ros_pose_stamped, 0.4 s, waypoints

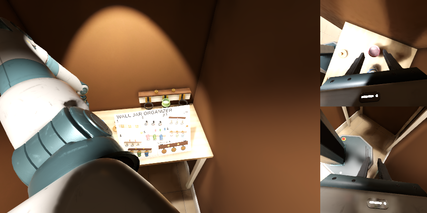R 188 -175 702, 18 56 -81, 98 -17 10, 30. L 83 782 949, -34 3 -94, 8 100 0, 71. Base. Head 48 46. Camera 104 63 1650, 46 52 -72, 75 -66 0
right_pose: {position: {x: 0.1875, y: -0.1749, z: 0.7015}, orientation: {x: -0.718, y: -0.623, z: -0.265, w: 0.162}}
right_gripper: {position: 0.0301}
left_pose: {position: {x: 0.0835, y: 0.7818, z: 0.9487}, orientation: {x: -0.041, y: -0.984, z: -0.007, w: 0.173}}
left_gripper: {position: 0.0715}
base: {forward: 0.0000, left: 0.0000, turn_left: 0.000}
head: {pan: 0.844, tilt: 0.802}

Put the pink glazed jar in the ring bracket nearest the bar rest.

right_pose: {position: {x: 0.1878, y: -0.1750, z: 0.7014}, orientation: {x: -0.718, y: -0.623, z: -0.264, w: 0.163}}
left_pose: {position: {x: 0.0644, y: 0.7846, z: 0.9021}, orientation: {x: -0.042, y: -0.984, z: -0.007, w: 0.174}}
base: {forward: 0.0000, left: 0.0001, turn_left: 0.000}
